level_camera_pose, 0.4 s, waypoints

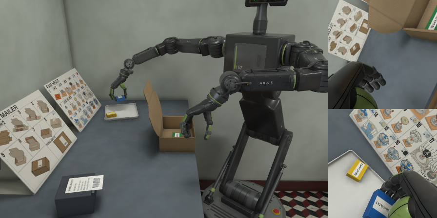R -289 515 1539, 14 99 2, -93 13 -35, 50, tips 15 13 124, 21 78 125, 4 78 125, -12 78 122, -28 84 109. L 112 422 820, -8 96 -27, 90 -5 -43, 50, tips 15 -14 124, 21 -79 125, 4 -79 125, -12 -80 121, -27 -82 109. Base. Camera 605, -1 36 93, 100 2 0
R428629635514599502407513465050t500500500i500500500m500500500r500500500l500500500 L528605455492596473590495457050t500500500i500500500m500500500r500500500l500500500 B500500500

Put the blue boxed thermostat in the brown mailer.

R451621617552585506417552480035t500522496i500487498m500494498r500496499
